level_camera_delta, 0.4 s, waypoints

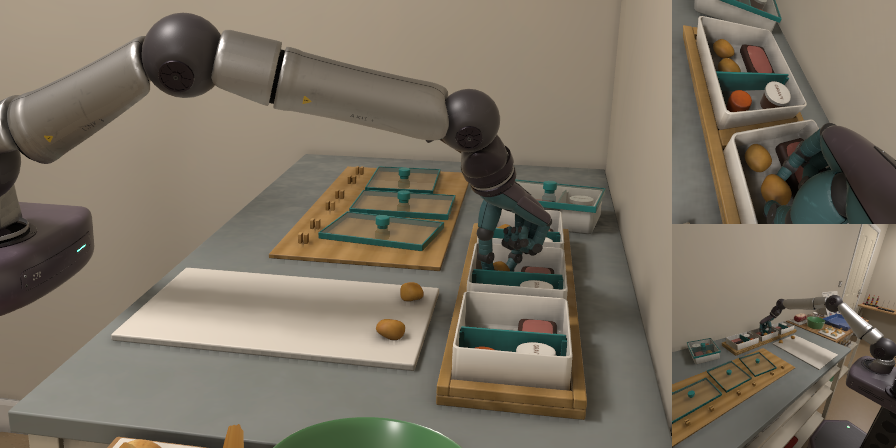R 226 419 1167, -12 99 3, 85 9 52, 12, tips 16 27 124, 15 65 125, 6 44 67, -10 41 60, -22 41 55. Base. Camera 1322, 0 30 96, 100 0 0

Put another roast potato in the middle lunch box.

R499504499500500500488t501505499i501495499m500500500r500500500l500500500 B500500500
